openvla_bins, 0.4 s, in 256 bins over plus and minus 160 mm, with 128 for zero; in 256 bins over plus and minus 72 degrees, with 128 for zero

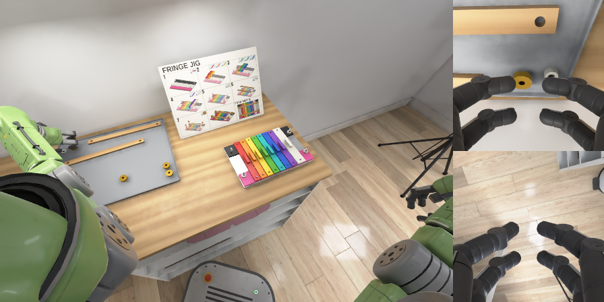R 563 170 553, 0 60 80, -20 -79 59, 18, tips 18 -17 147, 18 17 146, -18 17 146, -18 -17 146. L -652 -23 783, -15 22 96, -93 29 -22, 24, tips 18 20 131, 18 -20 131, -18 -19 130, -18 20 130. Base. Camera 665, 0 -59 -81

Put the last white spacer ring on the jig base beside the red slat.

128 128 128 128 128 128 37 128 128 128 128 128 128 128 128 128 128 128 128 115 125 130 128 121 120 49 128 128 128 128 128 128 128 128 128 128 128 128 128 128 128
